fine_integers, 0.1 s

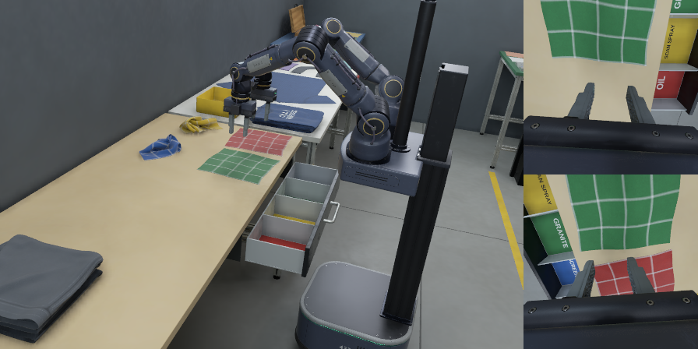R 528 35 991, 0 0 -100, 100 -1 0, 45. L 529 246 991, 0 0 -100, -100 0 0, 44. Base. Camera -145 1859 1633, 30 -86 -42, -93 -37 8
52757,3519,99126,22285,22117,13,4475,52867,24640,99077,22239,-22177,59,4424,0,0,0

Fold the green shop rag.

52705,3557,99144,22274,22107,-3,4475,52817,24678,99090,22233,-22170,80,4424,1363,-3343,329
